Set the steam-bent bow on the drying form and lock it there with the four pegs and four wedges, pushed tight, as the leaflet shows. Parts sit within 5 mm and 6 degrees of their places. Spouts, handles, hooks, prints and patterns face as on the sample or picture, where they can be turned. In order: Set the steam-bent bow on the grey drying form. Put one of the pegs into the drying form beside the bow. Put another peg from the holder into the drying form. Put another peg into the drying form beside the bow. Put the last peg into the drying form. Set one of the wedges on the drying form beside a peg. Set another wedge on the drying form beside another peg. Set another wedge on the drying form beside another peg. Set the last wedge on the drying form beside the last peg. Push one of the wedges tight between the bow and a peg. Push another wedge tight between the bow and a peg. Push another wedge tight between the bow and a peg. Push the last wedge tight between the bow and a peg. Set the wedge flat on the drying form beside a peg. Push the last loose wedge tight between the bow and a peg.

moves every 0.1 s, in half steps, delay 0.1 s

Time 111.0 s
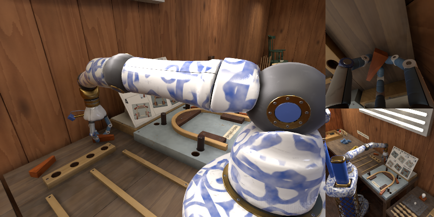C522 R422594422501600500506500600028t500474647i516512644m485512644e473515359

R520420491500488500500
R544426481500474500500i500491499m500492499e487418447
R570446471498460498500e491412434
R597466464499446496500e505402436
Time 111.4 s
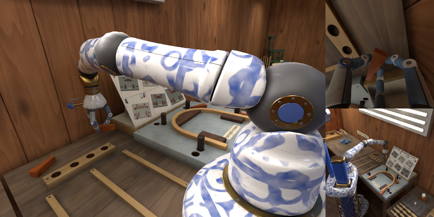C522 R429580419500600500493500600028t500473647i516511644m484511644e471498349

R618480461499434494500t500514495i501490498m499492499e519400446
R627488467499428494500e529412462
R634488476497426491500
R635488492497426491500
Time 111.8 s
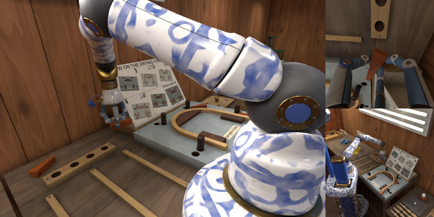C522 R453575411502600500448501585028t500473647i516511645m484511645e477478340

R633488504495428493500
R630488514495430493500
R621490518495436493500
R595504516497450495500e536480526
